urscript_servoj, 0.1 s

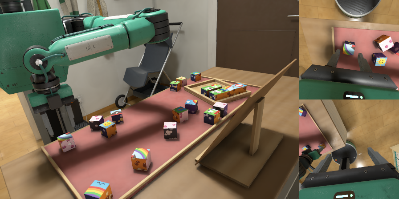R joints 116 45 -90 107 -67 102 -115, 515 -200 330, 0 0 -100, 0 -100 0, 110. L joints 91 27 -96 117 88 -85 -82, 463 49 87, 1 1 -100, -15 99 0, 54. Torso joints 588. Base. Camera 1077 73 385, -83 38 -41, 46 88 -11
servoj([2.0214, 0.7815, -1.5719, 1.8669, -1.1688, 1.7746, -2.0140]) # right
rq_move(0) # right
servoj([1.5845, 0.4780, -1.6721, 2.0394, 1.5290, -1.4853, -1.4294]) # left
rq_move(129) # left
set_torso([0.588])
set_base([0.000, 0.000, 0.0000])

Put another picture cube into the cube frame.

servoj([1.5547, 0.4700, -1.6922, 2.0305, 1.4922, -1.4674, -1.4178]) # left
set_base([0.000, 0.000, 0.0002])
